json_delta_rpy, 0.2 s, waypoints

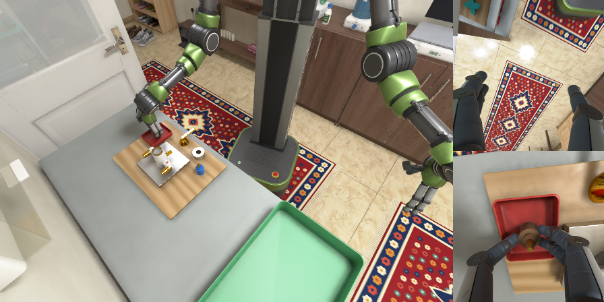R 486 -429 51, 0 0 -100, 32 95 0, 28, tips 0 -23 145, 12 23 147, -12 22 146. L 442 593 139, 0 0 -100, -100 0 0, 126, tips 0 75 145, 12 -74 147, -12 -74 147. Base. Camera 973 209 828, -53 -28 -80, -41 91 -5

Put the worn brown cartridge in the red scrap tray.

{"right": {"position": {"x": 0.1, "y": 0.1, "z": -0.2}, "rotation": {"roll": -0.4, "pitch": -0.5, "yaw": 0.3}, "grip": 0.28, "thumb": {"thumb_x": 0.0, "thumb_y": -3.9, "thumb_z": 0.0}, "index": {"index_x": 0.0, "index_y": 3.6, "index_z": 0.0}, "middle": {"middle_x": 0.0, "middle_y": 4.2, "middle_z": 0.0}}, "left": {"position": {"x": -0.2, "y": 0.2, "z": 0.5}, "rotation": {"roll": 0.0, "pitch": -0.1, "yaw": 0.0}}, "base": {"forward": 0.1, "left": -0.4, "turn_left": 0.0}}
